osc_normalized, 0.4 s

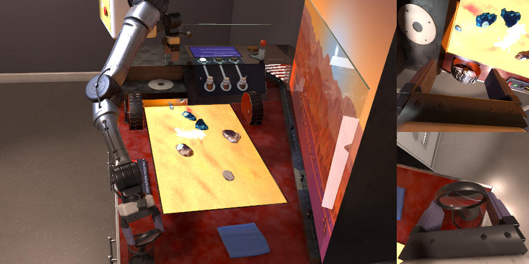R -139 -832 920, 14 -59 -79, -97 -23 0, 82. L 257 176 1077, 0 0 -100, 0 -100 0, 94. Base. Camera -343 -1648 1757, 34 79 -50, 93 -36 6

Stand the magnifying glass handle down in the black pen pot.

[-0.010, 0.029, -0.112, 0.000, 0.000, 0.000, -0.54, 0.000, 0.000, 0.000, 0.000, 0.000, 0.000, -1.00, 0.000, 0.000, 0.000]
